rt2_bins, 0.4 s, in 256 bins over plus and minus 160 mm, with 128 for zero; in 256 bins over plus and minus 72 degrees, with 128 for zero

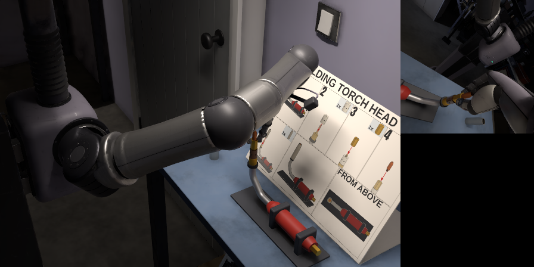R 430 -175 176, 1 0 -100, -94 34 -1, 2, tips 13 29 104, 13 50 105, 5 37 56, -8 34 50. Base. Camera -160 -968 894, 40 71 -58, 87 -50 -1

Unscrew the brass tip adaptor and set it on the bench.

0 128 128 128 128 128 214 255 128 126 129 128 130 129 128 129 127 128 129 127 128 128 128
